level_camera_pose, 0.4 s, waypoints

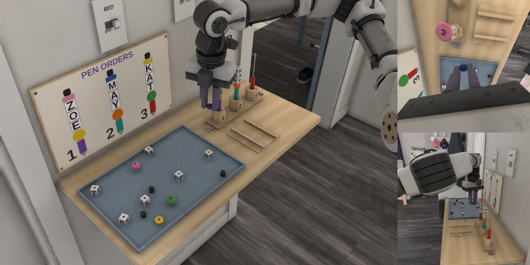R 25 553 762, -1 100 0, 91 1 -41, 18. Camera 670, 0 65 76, 100 1 0
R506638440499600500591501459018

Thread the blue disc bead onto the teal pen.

R521623456500600500594500535000
